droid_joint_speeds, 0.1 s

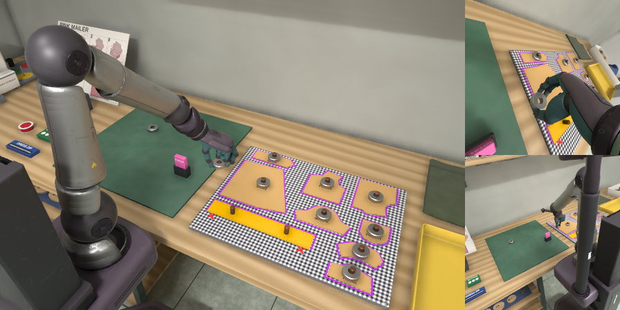R joints 17 7 11 124 -55 33 88, 447 -110 84, 0 1 -100, 63 -78 -1, 33, tips 15 22 124, 25 70 125, 7 69 125, -10 42 56, -22 42 51. Torso joints 563. Base. Camera -257 -520 746, 70 36 -61, 45 -89 -1

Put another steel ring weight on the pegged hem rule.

[0.35, 0.04, -0.37, -0.05, 0.04, -0.06, -0.12, 0.81, 0.000, 0.000, 0.000, 0.000, 0.000, 0.000, 0.000, 0.000, 0.000, 0.000, 0.000, 0.000, 0.000, 0.000, 0.000, 0.000, 0.000, 0.000, 0.00]
